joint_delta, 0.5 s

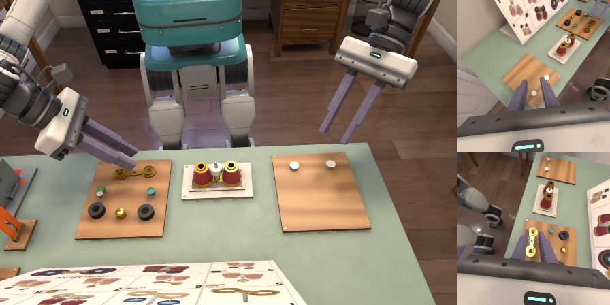R joints 34 40 -27 100 -97 90 -54, 460 -152 65, 1 61 -79, 100 -2 0, 27. L joints 72 77 -77 113 -86 50 -17, 496 265 117, 41 -46 -79, -74 -67 0, 34. Torso joints 340. Base. Camera 890 24 559, -64 5 -76, 11 99 -3

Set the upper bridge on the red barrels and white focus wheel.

R493500497496495494494500 B500500500
